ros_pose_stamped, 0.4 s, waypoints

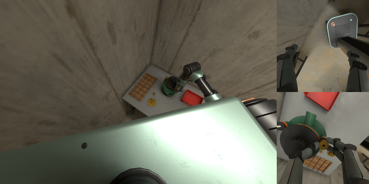R 392 -407 197, 0 0 -100, -96 28 0, 14, tips 0 -16 145, 12 16 146, -12 15 146. L 70 275 54, 0 0 -100, -27 -96 0, 126, tips 0 75 146, 12 -74 147, -12 -74 147. Base. Camera 111 -15 867, 42 -10 -90, -23 -97 0
right_pose: {position: {x: 0.3918, y: -0.4073, z: 0.1974}, orientation: {x: -0.601, y: 0.800, z: 0.001, w: 0.001}}
right_gripper: {position: 0.0144}
right_thumb: {thumb_x: 0.0000, thumb_y: -0.0159, thumb_z: 0.1450}
right_index: {index_x: 0.0115, index_y: 0.0161, index_z: 0.1462}
right_middle: {middle_x: -0.0115, middle_y: 0.0151, middle_z: 0.1461}
left_pose: {position: {x: 0.0696, y: 0.2746, z: 0.0535}, orientation: {x: -0.991, y: 0.136, z: 0.000, w: 0.001}}
left_gripper: {position: 0.1261}
left_thumb: {thumb_x: 0.0000, thumb_y: 0.0750, thumb_z: 0.1455}
left_index: {index_x: 0.0115, index_y: -0.0736, index_z: 0.1467}
left_middle: {middle_x: -0.0115, middle_y: -0.0739, middle_z: 0.1468}
base: {forward: 0.0000, left: 0.0000, turn_left: 0.000}

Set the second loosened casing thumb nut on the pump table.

right_pose: {position: {x: 0.3920, y: -0.4061, z: 0.1988}, orientation: {x: -0.689, y: 0.725, z: 0.003, w: 0.001}}
right_gripper: {position: 0.0005}
right_thumb: {thumb_x: 0.0000, thumb_y: -0.0004, thumb_z: 0.1383}
right_index: {index_x: 0.0115, index_y: 0.0037, index_z: 0.1415}
right_middle: {middle_x: -0.0115, middle_y: 0.0033, middle_z: 0.1418}
left_pose: {position: {x: 0.0695, y: 0.2747, z: 0.0535}, orientation: {x: -0.991, y: 0.136, z: 0.000, w: 0.001}}
left_thumb: {thumb_x: 0.0000, thumb_y: 0.0752, thumb_z: 0.1454}
left_index: {index_x: 0.0115, index_y: -0.0741, index_z: 0.1465}
left_middle: {middle_x: -0.0115, middle_y: -0.0740, middle_z: 0.1467}
